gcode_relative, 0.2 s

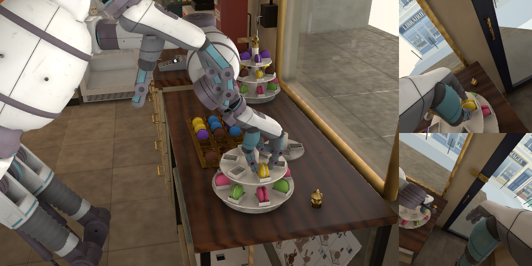R 503 -547 1302, -1 0 -100, 100 1 -1, 119, tips 21 -14 152, 30 130 154, 6 130 155. L 694 -305 1000, 0 1 -100, -98 -21 0, 8, tips 22 -39 153, 24 -79 155, 9 -55 81. Base. Camera 532 -1166 1563, 0 88 -47, 100 -2 -4

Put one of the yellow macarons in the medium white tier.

T2 G91 G1 X0.0 Y0.0 Z0.0 A0.0 B0.0 C0.0 S9.4
T2 M100 (thumb) -0.7 6.5 1.1
T2 M100 (index) 0.1 -5.2 0.9
